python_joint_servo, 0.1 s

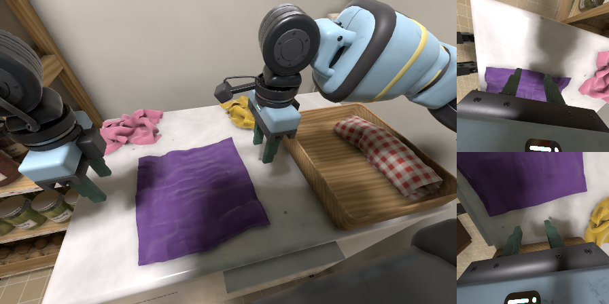R joints 125 41 -79 114 98 -100 -16, 457 -165 100, -1 1 -100, 100 -1 -1, 46. L joints 142 40 -100 114 -75 87 -18, 454 158 99, 0 0 -100, 100 -1 0, 46. Torso joints 342. Base. Camera 212 -21 391, 65 -18 -74, -26 -96 0
right.servo_j([2.181, 0.715, -1.382, 1.982, 1.718, -1.750, -0.275])
right.gripper.move(0.046)
left.servo_j([2.479, 0.696, -1.741, 1.994, -1.301, 1.516, -0.315])
left.gripper.move(0.046)
torso.move(0.342)
base.move(0.000, 0.000, 0.000)

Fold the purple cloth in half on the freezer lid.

right.servo_j([2.175, 0.704, -1.387, 1.980, 1.709, -1.743, -0.267])
left.servo_j([2.470, 0.682, -1.745, 1.989, -1.308, 1.508, -0.300])
